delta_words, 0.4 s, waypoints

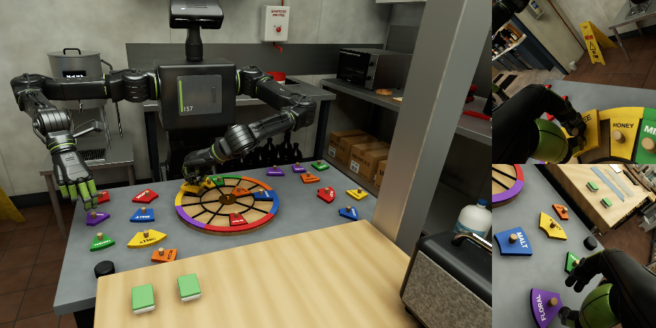R -403 456 698, 4 100 -4, 65 -5 -76, 27, tips 15 26 124, 24 68 125, 6 68 125, -9 40 66, -22 39 59. L -142 469 851, -20 97 9, 93 22 -29, 3, tips 15 -37 124, 24 -54 126, 6 -56 125, -10 -43 56, -22 -42 51. Base. Camera 522, 1 43 90, 100 -3 0

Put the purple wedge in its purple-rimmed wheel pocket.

R down 4 away 1 tipaway 0 close 1t500503500i500498500m500498500r500499500l500500499 L right 1 away 1 tipaway 0 close 3t501490497i498505498m500505498r500500500l500500500 B500500500
